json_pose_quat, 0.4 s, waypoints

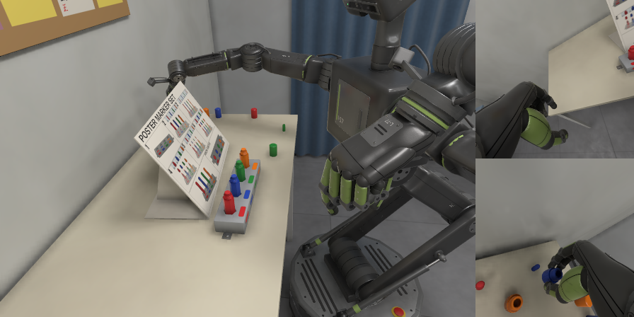R 596 -573 77, 0 0 -100, 23 -97 0, 20, tips 15 29 125, 24 65 125, 6 63 126, -9 41 57, -21 40 52. L 341 430 301, -1 0 -100, -100 9 1, 27, tips 15 -17 125, 15 -75 125, 6 -44 74, -10 -41 66, -21 -39 59. Base. Camera 544 728 599, -13 -84 -53, -98 20 -8
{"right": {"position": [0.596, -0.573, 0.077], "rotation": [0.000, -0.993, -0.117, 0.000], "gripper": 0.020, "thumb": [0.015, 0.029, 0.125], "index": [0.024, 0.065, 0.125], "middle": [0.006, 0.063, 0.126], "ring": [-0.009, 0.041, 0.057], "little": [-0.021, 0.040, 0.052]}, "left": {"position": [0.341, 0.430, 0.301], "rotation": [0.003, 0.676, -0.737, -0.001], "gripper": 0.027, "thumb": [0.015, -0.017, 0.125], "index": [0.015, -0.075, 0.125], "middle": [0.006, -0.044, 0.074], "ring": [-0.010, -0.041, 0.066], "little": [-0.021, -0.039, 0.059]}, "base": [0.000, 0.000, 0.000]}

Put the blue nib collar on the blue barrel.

{"right": {"position": [0.591, -0.554, 0.176], "rotation": [-0.001, -0.966, -0.259, -0.001], "gripper": 0.005, "thumb": [0.016, 0.045, 0.120], "index": [0.023, 0.058, 0.123], "middle": [0.006, 0.055, 0.122], "ring": [-0.010, 0.042, 0.056], "little": [-0.021, 0.041, 0.051]}, "left": {"position": [0.340, 0.430, 0.301], "index": [0.015, -0.076, 0.125], "ring": [-0.010, -0.041, 0.065]}, "base": [0.000, 0.000, 0.001]}
